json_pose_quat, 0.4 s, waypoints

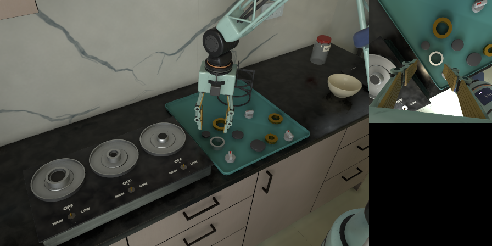R 618 184 973, 0 2 -100, -65 -76 -2, 82. Camera -103 714 1737, 66 -37 -65, -50 -87 -1
{"arm": {"position": [0.618, 0.184, 0.973], "rotation": [0.009, -0.939, 0.344, 0.001], "gripper": 0.082}}

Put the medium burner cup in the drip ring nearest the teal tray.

{"arm": {"position": [0.614, 0.161, 0.926], "rotation": [0.001, -0.939, 0.345, -0.002]}}
